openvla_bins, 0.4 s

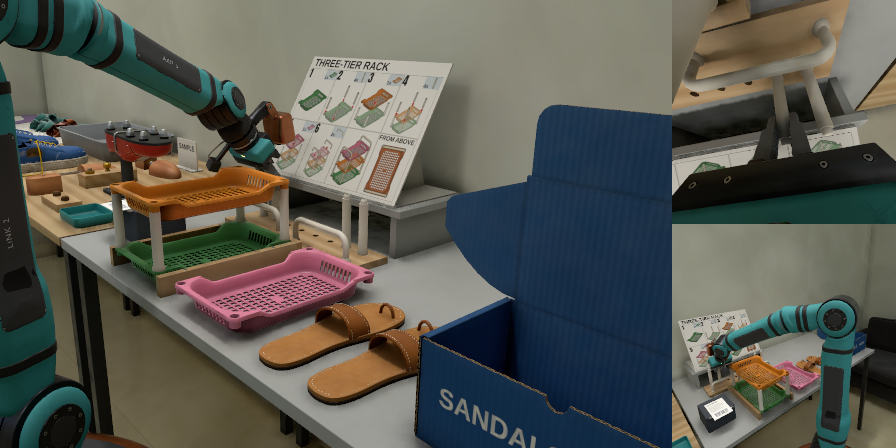R -133 -91 1377, 44 65 62, -67 -22 71, 16. Base. Camera 1195, 1 -96 -29

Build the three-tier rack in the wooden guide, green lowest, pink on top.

121 98 115 128 123 127 1 128 128 128
